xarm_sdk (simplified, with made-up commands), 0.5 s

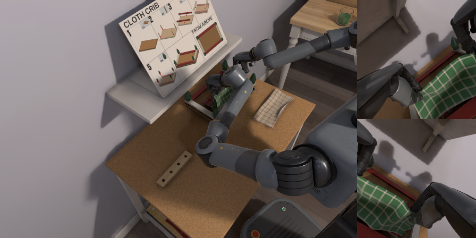R 680 -189 127, 7 6 -100, 99 13 8, 0, tips 17 32 124, 24 48 124, 6 48 125, -14 43 56. L 649 -10 127, 9 -2 -100, -99 -13 -8, 0, tips 16 -34 124, 24 -51 125, 6 -50 126, -14 -43 56. Base. Camera -42 614 1058, 55 -32 -77, -59 -80 -9
right.set_servo_cartesian([679.8, -188.6, 127.3, 175.4, -2.8, 97.8])
right.set_gripper_position(0)
right.move_thumb(16.6, 32.1, 123.6)
right.move_index(23.5, 47.7, 123.7)
right.move_middle(5.6, 48.2, 124.9)
right.move_ring(-13.5, 42.6, 56.4)
left.set_servo_cartesian([648.6, -10.1, 126.7, -175.2, -1.7, -82.4])
left.set_gripper_position(0)
left.move_thumb(15.8, -34.3, 124.2)
left.move_index(23.8, -51.4, 125.2)
left.move_middle(5.6, -49.6, 125.7)
left.move_ring(-13.5, -42.6, 56.4)
base.move(0.0, 0.0, 0.0)

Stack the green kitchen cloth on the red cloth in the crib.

right.set_servo_cartesian([692.7, -186.0, 110.7, 175.5, -2.9, 99.1])
right.move_thumb(17.9, 45.5, 118.9)
right.move_index(22.5, 41.2, 120.8)
right.move_middle(5.6, 41.0, 121.0)
right.move_ring(-13.4, 42.6, 56.3)
left.set_servo_cartesian([656.3, -8.6, 109.4, -175.3, -1.7, -80.4])
left.set_gripper_position(2)
left.move_thumb(17.9, -50.2, 119.3)
left.move_index(22.9, -43.4, 122.4)
left.move_middle(5.6, -41.4, 121.5)
left.move_ring(-13.3, -41.8, 56.8)
